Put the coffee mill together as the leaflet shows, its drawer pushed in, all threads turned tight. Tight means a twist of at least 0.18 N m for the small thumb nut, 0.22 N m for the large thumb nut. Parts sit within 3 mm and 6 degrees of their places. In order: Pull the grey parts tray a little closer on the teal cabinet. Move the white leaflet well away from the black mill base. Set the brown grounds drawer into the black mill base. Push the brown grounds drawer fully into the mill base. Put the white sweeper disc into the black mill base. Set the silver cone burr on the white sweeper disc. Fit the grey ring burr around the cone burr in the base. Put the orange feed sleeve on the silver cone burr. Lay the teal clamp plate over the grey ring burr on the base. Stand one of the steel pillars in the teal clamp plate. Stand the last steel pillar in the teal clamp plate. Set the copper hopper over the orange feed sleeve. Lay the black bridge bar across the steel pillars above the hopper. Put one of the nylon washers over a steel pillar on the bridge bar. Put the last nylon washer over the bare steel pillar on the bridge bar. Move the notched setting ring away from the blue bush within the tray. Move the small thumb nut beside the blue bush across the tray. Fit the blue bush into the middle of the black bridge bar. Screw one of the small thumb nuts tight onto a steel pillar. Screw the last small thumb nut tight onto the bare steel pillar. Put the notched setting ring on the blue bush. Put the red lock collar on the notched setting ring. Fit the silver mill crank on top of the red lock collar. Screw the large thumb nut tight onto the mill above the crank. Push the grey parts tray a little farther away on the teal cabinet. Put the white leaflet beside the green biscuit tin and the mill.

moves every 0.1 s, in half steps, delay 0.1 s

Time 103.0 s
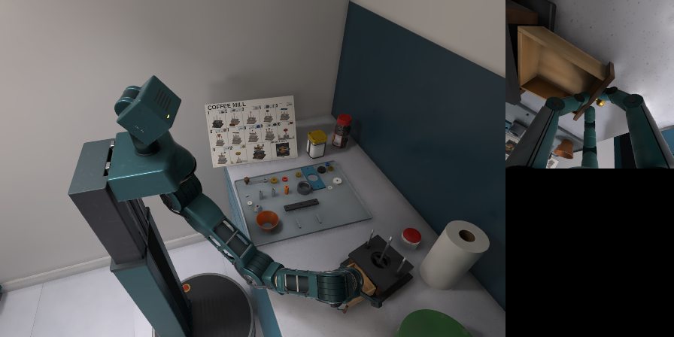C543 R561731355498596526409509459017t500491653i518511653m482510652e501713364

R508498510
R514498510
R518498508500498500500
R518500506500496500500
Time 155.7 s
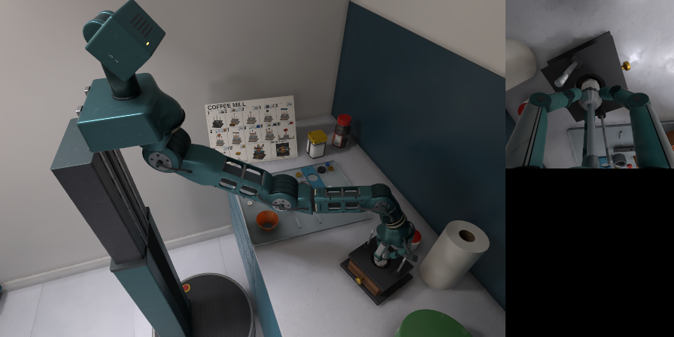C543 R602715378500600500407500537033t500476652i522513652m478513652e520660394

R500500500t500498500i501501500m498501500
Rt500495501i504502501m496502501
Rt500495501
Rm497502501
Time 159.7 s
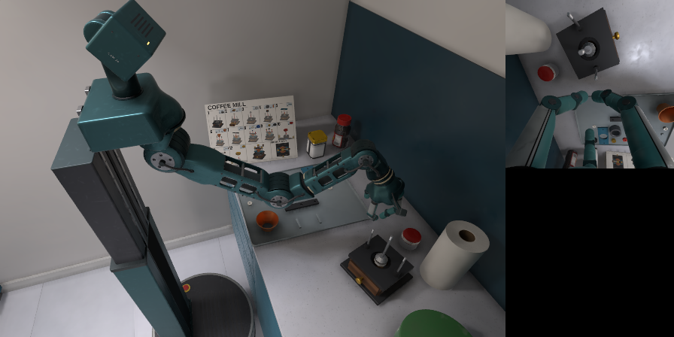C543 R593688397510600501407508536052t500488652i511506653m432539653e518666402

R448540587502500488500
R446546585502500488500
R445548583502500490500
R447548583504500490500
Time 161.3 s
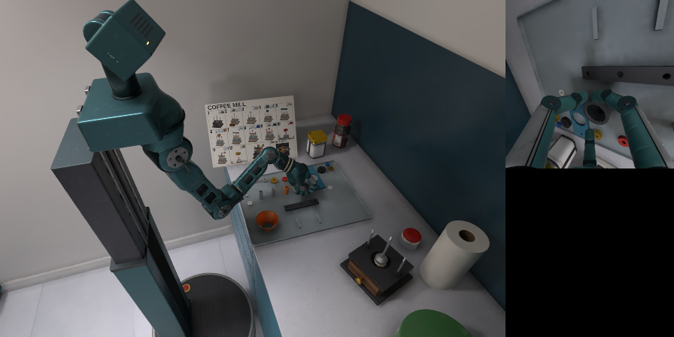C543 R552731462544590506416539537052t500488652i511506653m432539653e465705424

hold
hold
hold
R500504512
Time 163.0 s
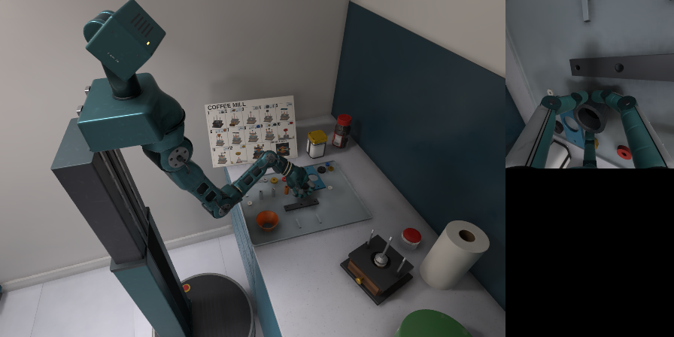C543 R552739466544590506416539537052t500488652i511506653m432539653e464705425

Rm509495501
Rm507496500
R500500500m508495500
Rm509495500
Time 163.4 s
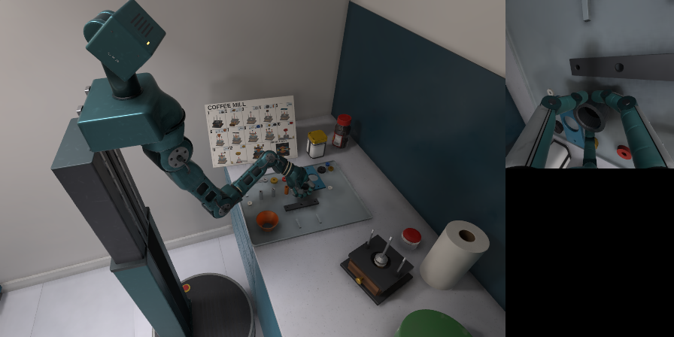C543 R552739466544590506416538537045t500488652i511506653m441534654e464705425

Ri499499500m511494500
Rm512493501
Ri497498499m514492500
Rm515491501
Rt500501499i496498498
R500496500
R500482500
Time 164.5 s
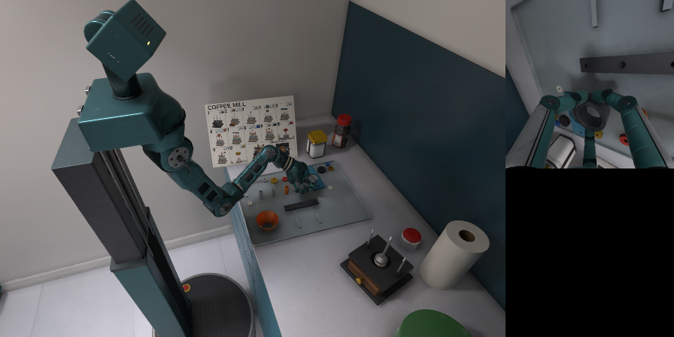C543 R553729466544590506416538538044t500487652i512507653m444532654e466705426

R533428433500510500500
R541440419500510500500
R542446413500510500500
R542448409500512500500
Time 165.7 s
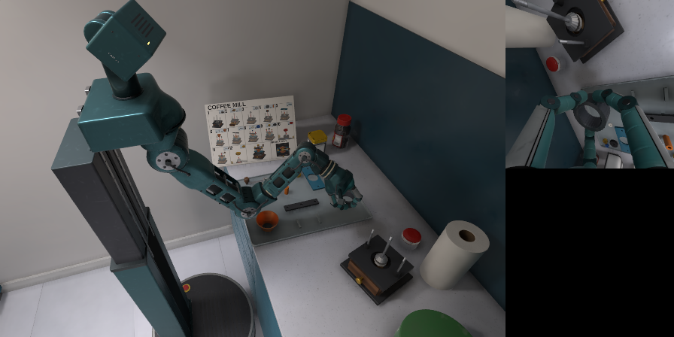C543 R579695411543590496427538557044t500487652i512507653m444532654e491694415

R542454409500512498500
R544456409500512498500
R544456409500512498500
R542458407500514500500
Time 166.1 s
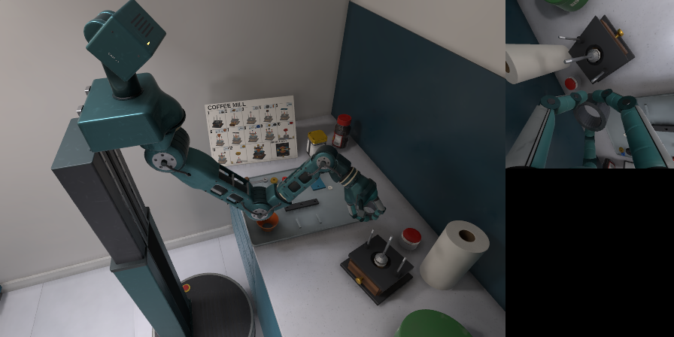C543 R589685391543590492433538564044t500487652i512507653m444532654e503686407

R540464409500512500500
R535474423500510498500
R525486444500508498500
R513494470500506498500
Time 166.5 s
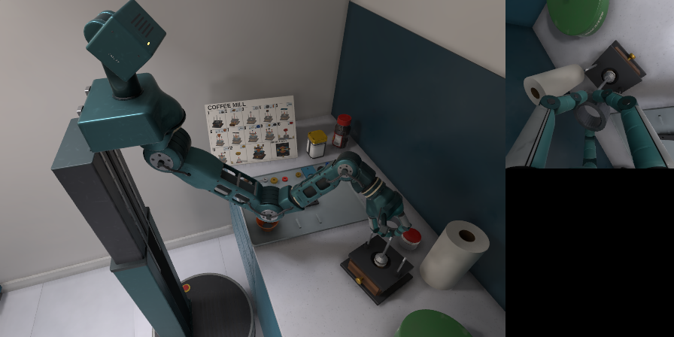C543 R598679372542590488438538569044t500487652i512507653m444532654e511676398

R504496490
hold
hold
hold
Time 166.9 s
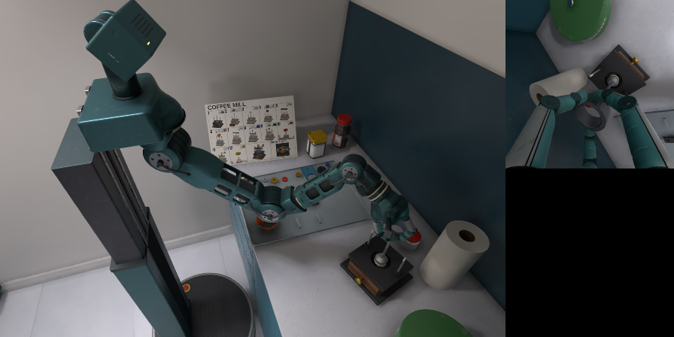C543 R599679370542590487440538570044t500487652i512507653m444532654e512674396

hold
R500520504498500502500
R500542508498500504500
R500554508498500504500
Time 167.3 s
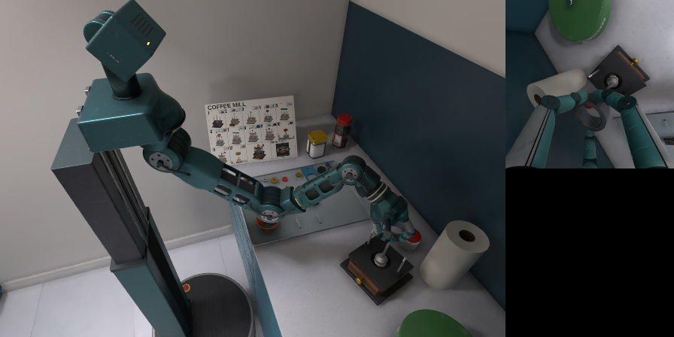C543 R599682370541590487439538570044t500487652i512507653m444532654e512675397

R500556504
R500560502
R498558500
R498560500
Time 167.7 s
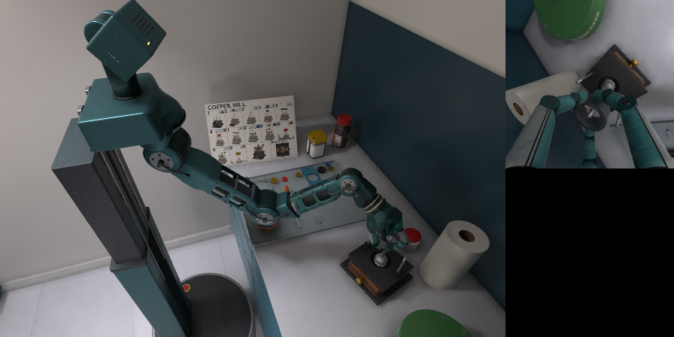C543 R599695371540591486439538570044t500487652i512507653m444532654e508680398

R498564500
R500564502
R500564502
R498560500
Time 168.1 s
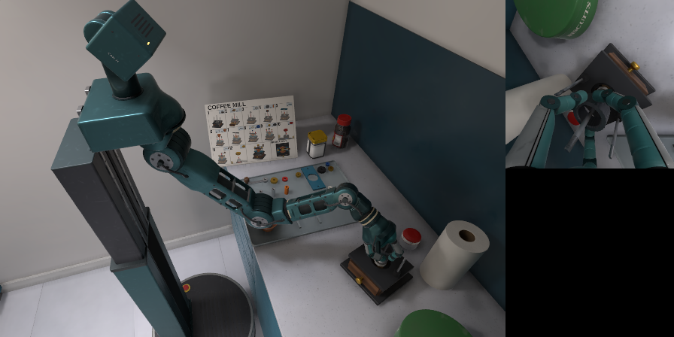C543 R599709371540591486439538570044t500487652i512507653m444532654e504685398

R498554500
R498538500
R498524500
R500516500
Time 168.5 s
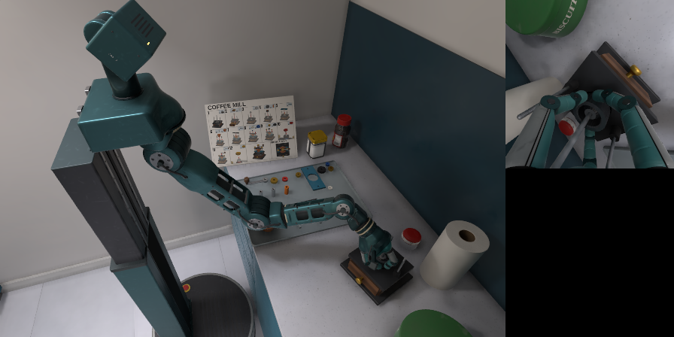C543 R599720371540591486439538569044t500487652i512507653m444532654e501687399

R500512500
R498506500
R498504500t500501500i498499499
Rt500503500i498499499
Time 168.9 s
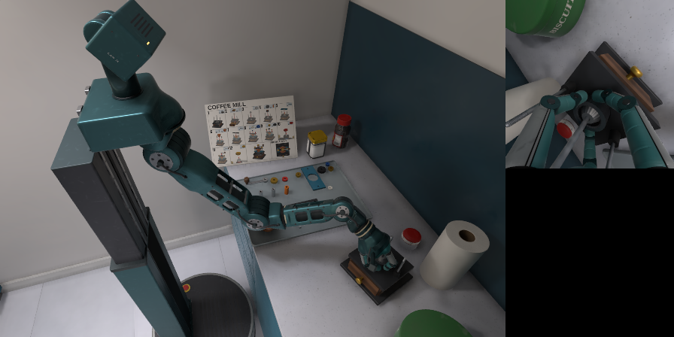C543 R599722371540590486439538569044t500487652i511507653m444532654e500688399

Ri497498499
Rt500495500i500500499m493504500
Rt500491498i501501499m492505499
Ri503502500m490506499
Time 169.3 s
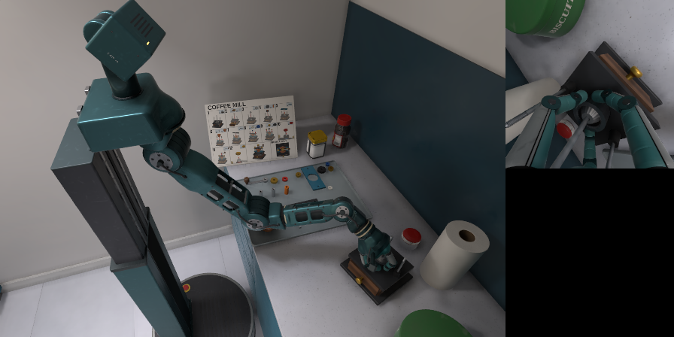C543 R599722371540591486439538570047t500485653i511506652m442534654e500688399

Ri505503501m490506498
R500502502t500500501i506503502m494503499
Rt500502501i507504503m500500501
Ri507504504m503498501
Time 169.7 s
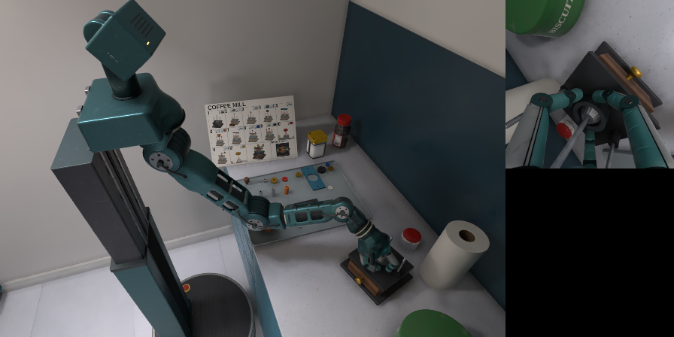C543 R599722371540591486439538570059t500479652i512507651m432539653e500688399

R500502500500500502500i505503504m504498501
R500504500i504502503
Ri503502503
Ri504502503
hold
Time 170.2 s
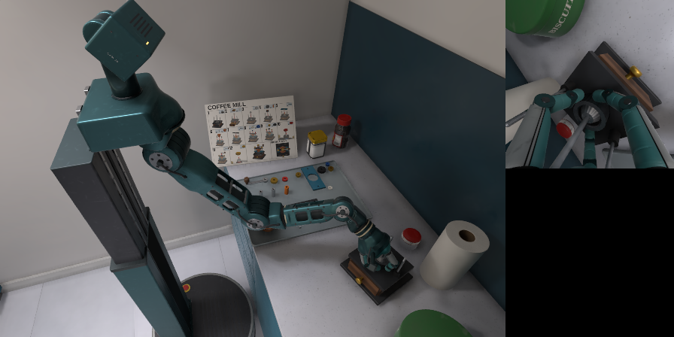C543 R599722371540591486439537570055t500481652i512507653m435537654e501688399

Ri505503503
R502504500i506504502
R500498496i507504502
R500486494i508504501
R498464494
R500438496i501500499
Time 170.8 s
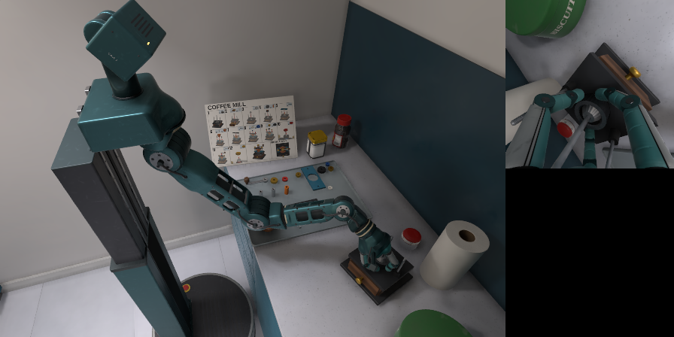C543 R599720371539591486438537570059t500481652i518510654m435537654e501688398

R500418498t500501500i496498498m500500499
R500408500i495497499
R500404502t500501500
R500408500i498499500
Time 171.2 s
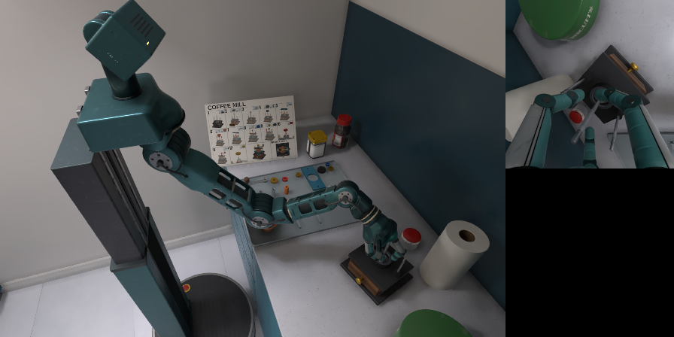C543 R599702370540591486439538570057t500481652i515509653m436537653e504684398

R500422500
R500442500
R500470500
hold
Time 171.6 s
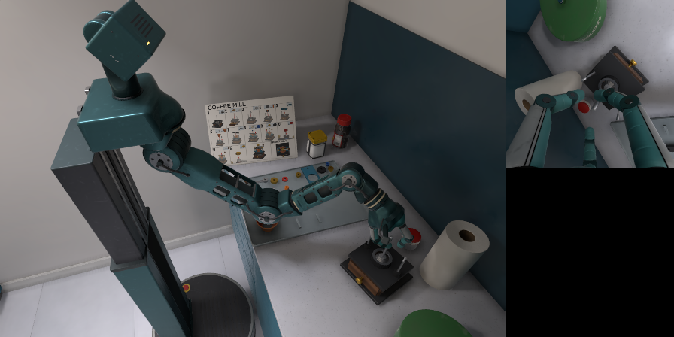C543 R599687370540591486439537570056t500482652i514508653m435537653e510678397

hold
hold
R478500522500496502500t500497500i505503499m504498499
R457502549500492506500m509495499
R443508569500488508500t500497500i504502500m510494500
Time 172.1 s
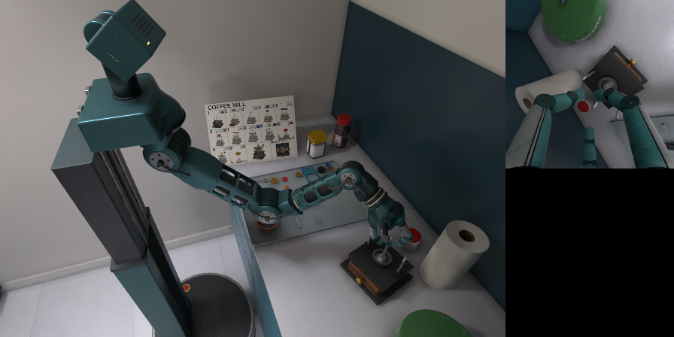C543 R597687372539591487438537569056t500481652i515508653m436537653e509678398

R437514579500486510500m511494500
R437520583500486512500m511494500
R439524583500486512500m511494500
R444528585500486512500m511494500
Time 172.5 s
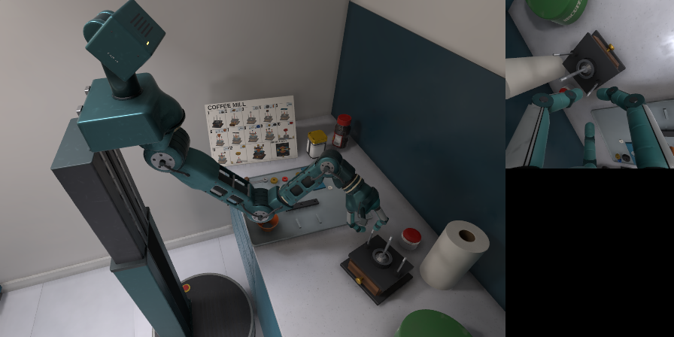C543 R584689388534593490429533562051t500478652i519511652m449529652e503686405

R446532585500486512500m511494500
R446532585500486512500m510494500
R446532585502486512500m510494500
R448534585502484512500m510494500
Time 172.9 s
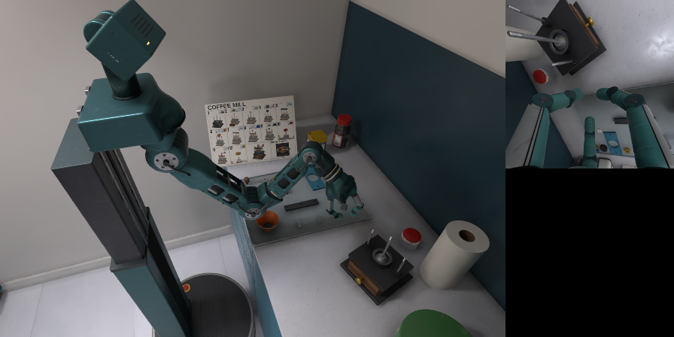C543 R571696407528596493421527554042t500478652i519511653m462522652e495692413

R450534585500484512500m510494500
R449536583500486512500m510494500
R447536583500486512500m510494500
R450534585502486512500t500502499i497498498m502499499
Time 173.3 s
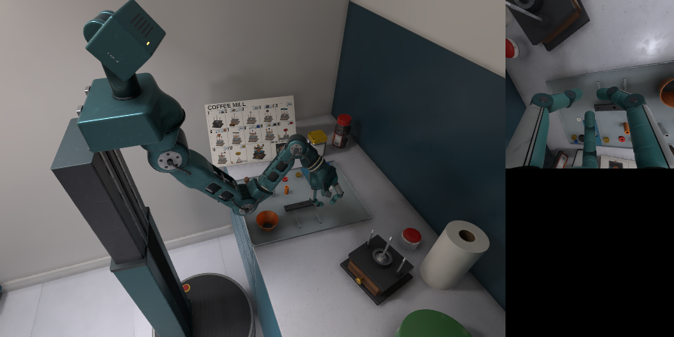C543 R560703425520598496413520545033t500478652i519511653m473516652e488696420

R450536585502486512500t500507498i492495496m505497497
R449536583500486512500t500500501i501500500m503498500
R449538583500486512500t500501500i498499500m504497500
R451540583502486512500t500503498i496497498m508495498
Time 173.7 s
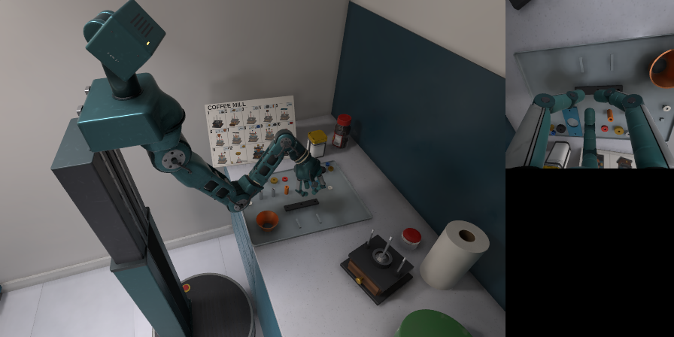C543 R548711444512599498407512535022t500482651i514508650m479512651e481698426

R451542581502486512500t500498500i503502501m501499500
R451546579502486510500m499500501
R455550575502486510500t500495502
R465548557502490508500
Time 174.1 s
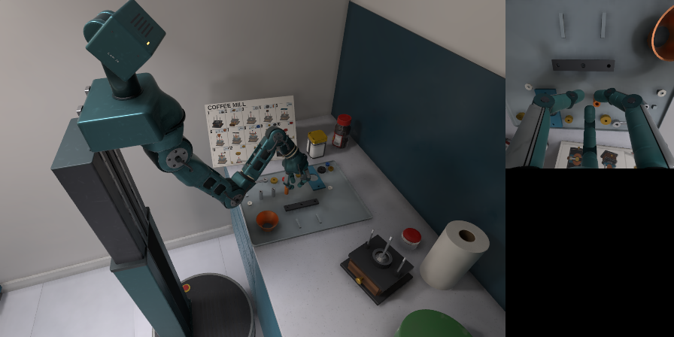C543 R537721462504600499403504525022t500481651i516509651m483510651e475699431

R479540534500494506500
R490524516500496502500
R498510506502498500500
hold
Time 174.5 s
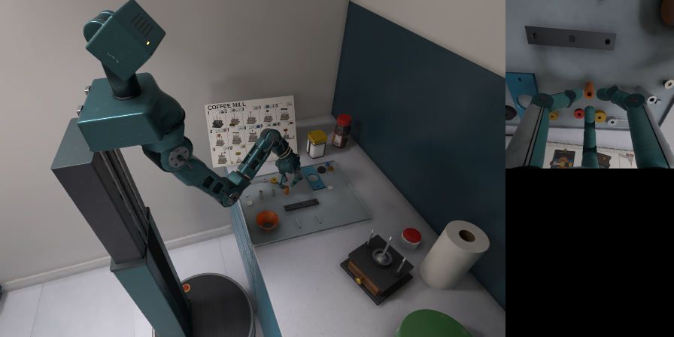C543 R532729471500600499402500520026t500478652i519511652m482511652e472700433

hold
hold
R502504498
R502508498
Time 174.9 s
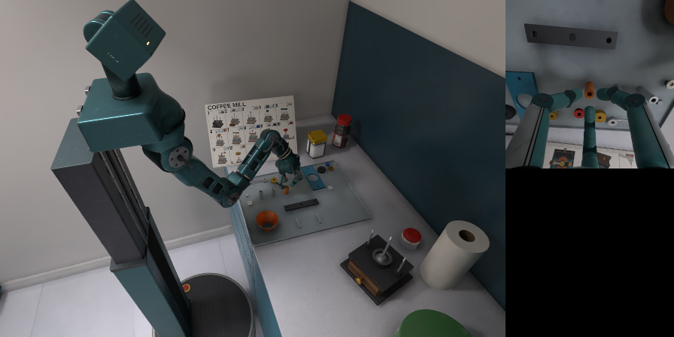C543 R532730471500600500402500520026t500478652i519511652m482511652e472700433

R502516500
R500522500
R500522500
R500518500
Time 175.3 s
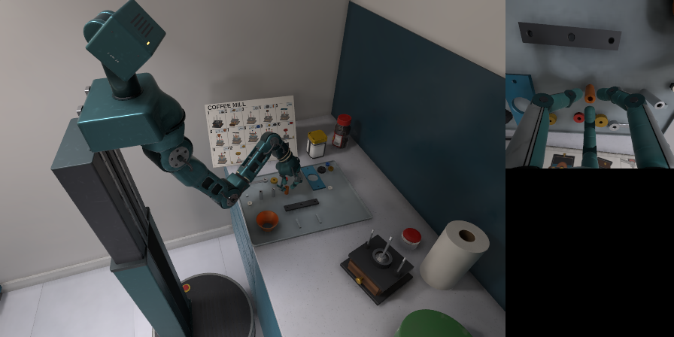C543 R532733471500600500402500520026t500478652i519511652m482511652e471701432

R500510500
hold
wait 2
Rt500505500i497498500m504498500
hold
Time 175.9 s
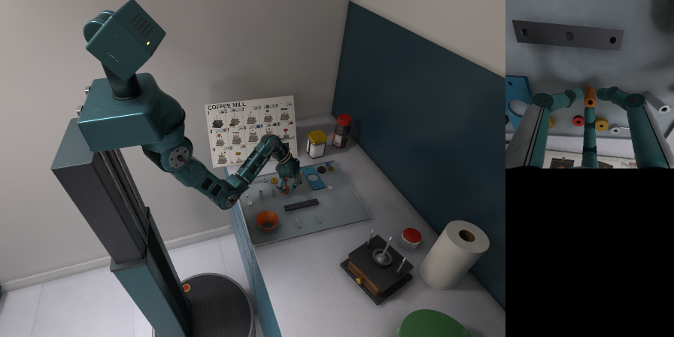C543 R532735471500600500402500520026t500478652i519511652m482511652e470701431

Rt500505500i496498500
Rt500505500i496498500m504498500
Rt500505500i496498500m504498500
Rt500501500i501500500m501499500
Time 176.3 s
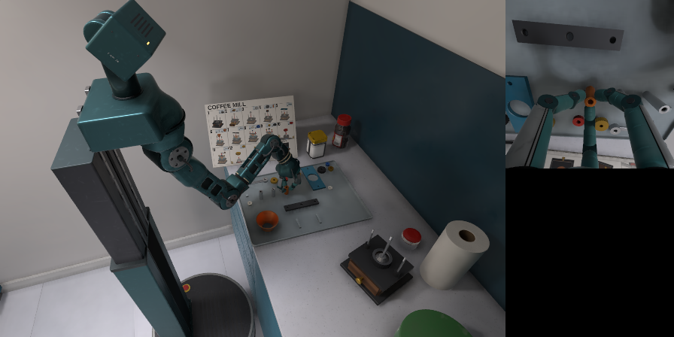C543 R532735471500600500402500520016t500484653i515509652m485508653e470701431

Rt500504498i495497497m505497497
Rt500508495i490494494m510494494
Rt500509495i488493493m511494493
Rt500507497i491495496m508495496
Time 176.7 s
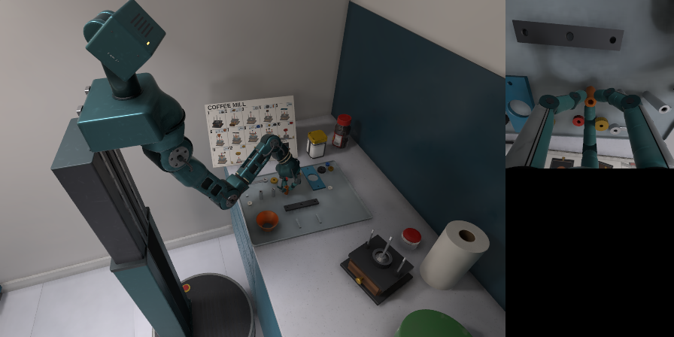C543 R532735471500600500402500520014t500486652i514508652m487508652e470701431

Ri491495496m508495496
Rt500507497
Rm509495495
Ri490495495
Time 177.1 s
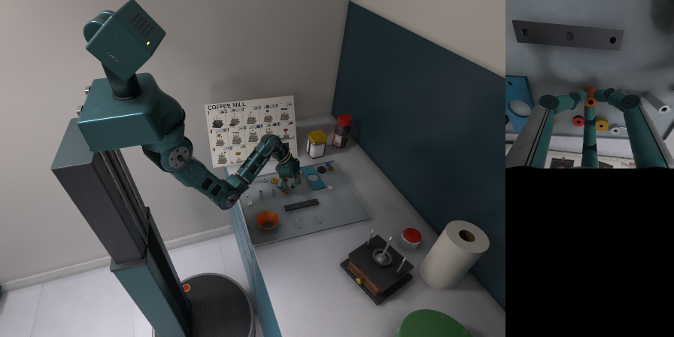C543 R532735471500600500402500520014t500486652i514508652m487508652e470701431

Rt500508496m510495495
Ri490494495
R500492500
R500476500m510494495
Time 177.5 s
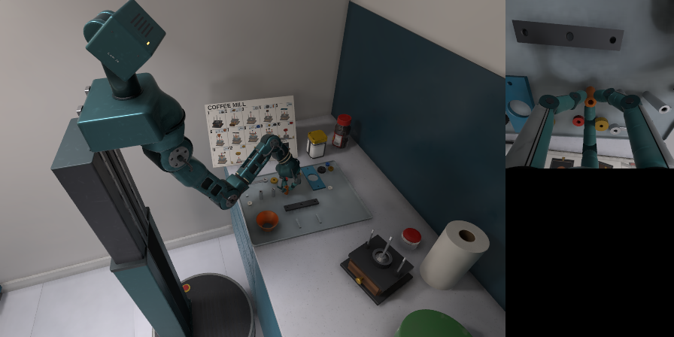C543 R532735471500600500402500520014t500486652i514508652m487508652e470701431

R500452500i489494494m511494494
R502430498t500509496
R514424484500502500500
R533428457500504500500t500510495i488493493m512493493
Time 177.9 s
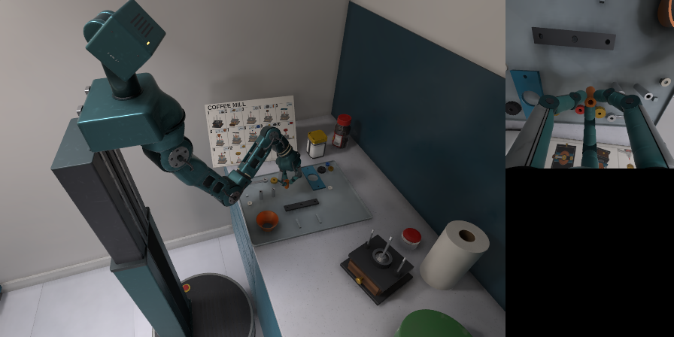C543 R532723470500600500402500520013t500486652i514508652m487508652e473699434

R549438435500506502500
R557448423500506502500
R559454419500506500500
R559456419498506500500
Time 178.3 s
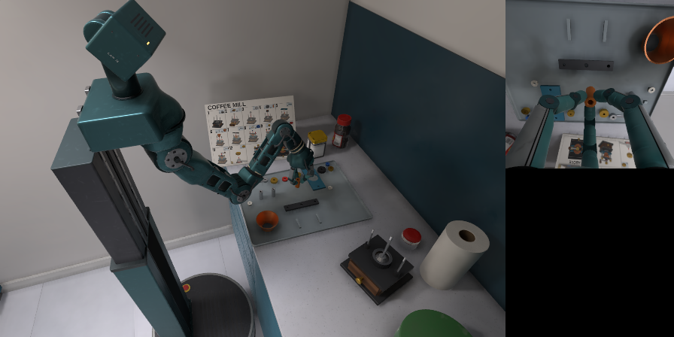C543 R543710456500600501403500524013t500486652i514508651m487508651e482695433

R561458421498506500500
R561460421500506500500
R561460419500506500500
R561462419500508500500
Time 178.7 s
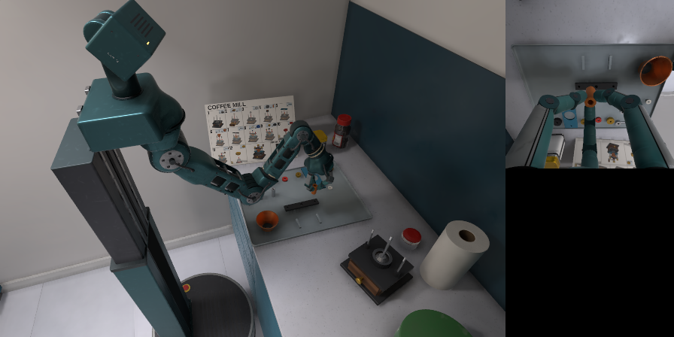C543 R556701438499600500404499528013t500486652i514508651m487508651e494690427

R561462419500508498500
R561462417498506498500
R561462419500506498500
R561462419500506500500
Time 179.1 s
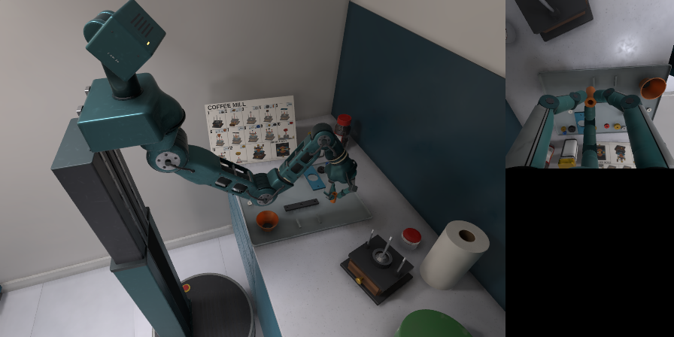C543 R570693420499600500406499533013t500486652i514508651m487508651e505682418

R561462419500506500500
R561462419500506498500
R561462417500508498500
R561462417498508498500
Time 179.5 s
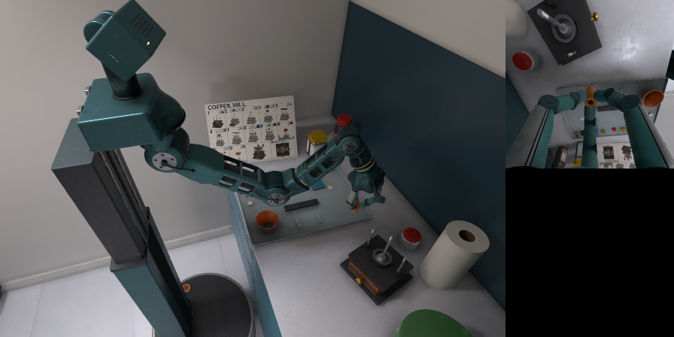C543 R583685403499600501407499538013t500486652i514508651m487508651e515671409

R561464419498506498500
R561464419500506498500
R555470427500506498500
R545480441500506498500
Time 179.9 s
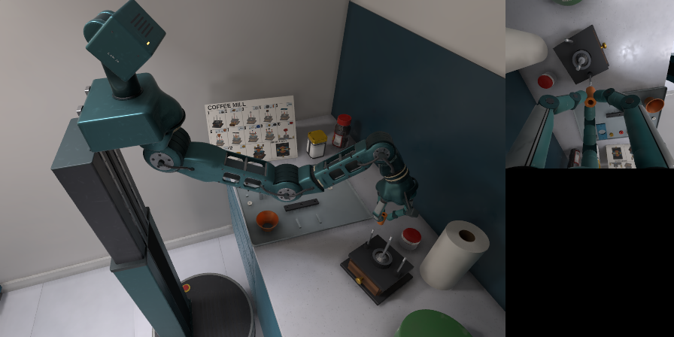C543 R596677384499600500409499543013t500486652i514508651m487508651e523654398

R529488463
R514494484
hold
hold
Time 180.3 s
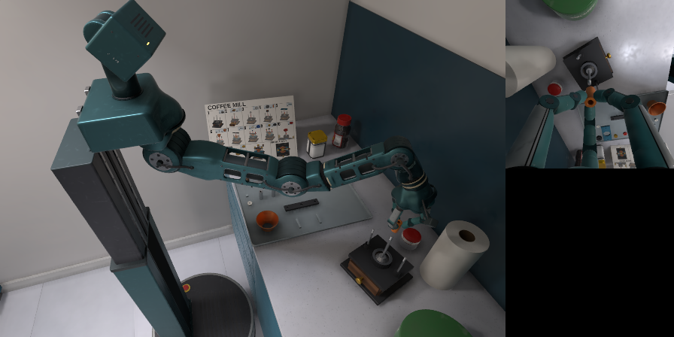C543 R601675377499600501410499544013t500486652i514508651m487508651e526643393

hold
R500500500500500498500
hold
hold
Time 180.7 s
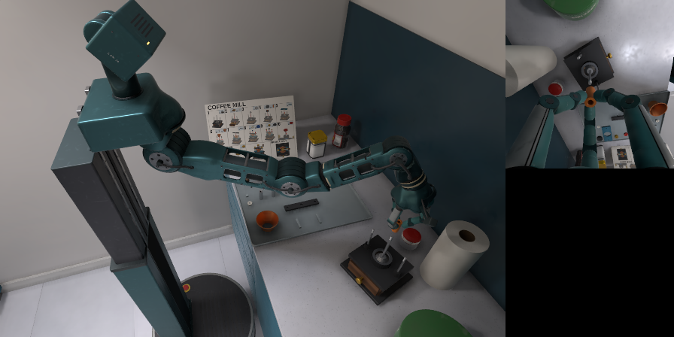C543 R601675377500600500410500544013t500486652i514508651m487508651e526644393

hold
R502514502
R504528502498500502500
R502530500
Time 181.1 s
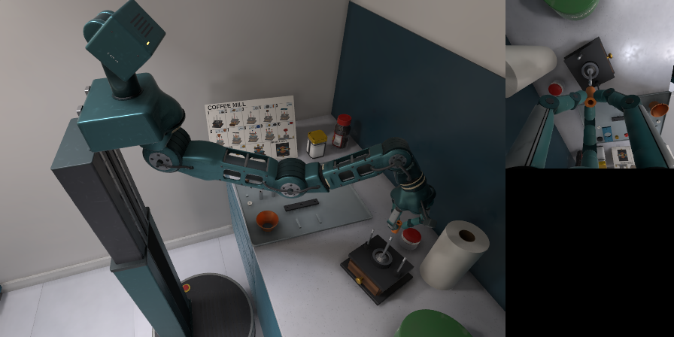C543 R602677378500600500410500544013t500486652i514508651m487508651e526645394

R500526500
R500522500
R500518500
R500522500
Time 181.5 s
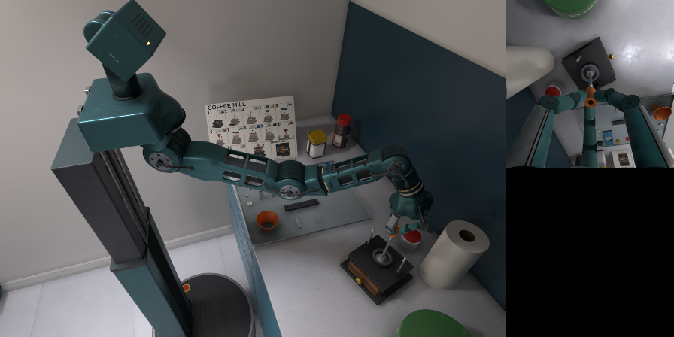C543 R602682378499600499410499544013t500486652i514508651m487508651e525647394

R500530500
R500546500
R500560500
R500568500
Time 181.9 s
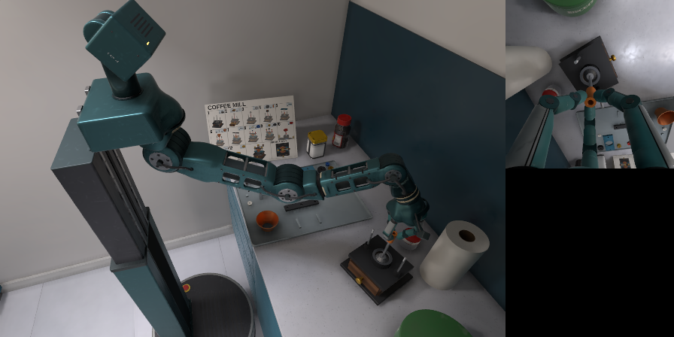C543 R602691378499600500410499544013t500486652i514508651m487508651e524651394

R500568500
R500568500
R502562500
R500546500
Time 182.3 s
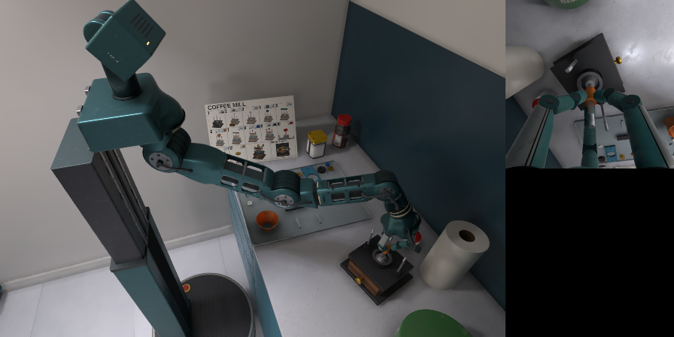C543 R602706378499600500410499544013t500486652i514508651m487508651e522657394

R500528500
R500514500
hold
hold
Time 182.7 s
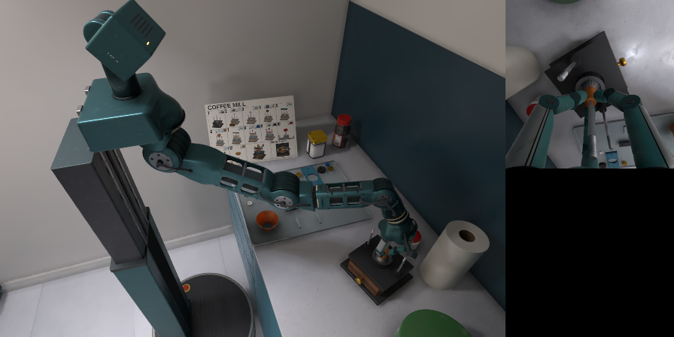C543 R602711378499600500410500544013t500486652i514508651m487508651e521658395

Rt500505497i494497497m506497497
Rt500501500i499500500m501500500
Rt500499500i501500500m499500500
Rt500498500i501501500m499501500
Rt500498500i502501500m498501500
